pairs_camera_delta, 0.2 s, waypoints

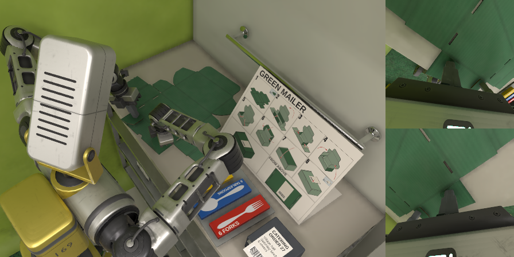R -106 35 1274, -5 36 93, 29 90 -33, 0. L -220 -55 1348, 31 64 70, 90 6 -44, 0. Base. Camera 1036, 0 -63 -78

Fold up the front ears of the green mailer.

R: position x=-1 y=-8 z=-4 rotation rx=+0.1 ry=+0.1 rz=-0.1 | L: position x=+5 y=-3 z=-8 rotation rx=-0.1 ry=+0.0 rz=+0.3 grip=+1 | base forward=+0 left=+0 turn_left=+0.0
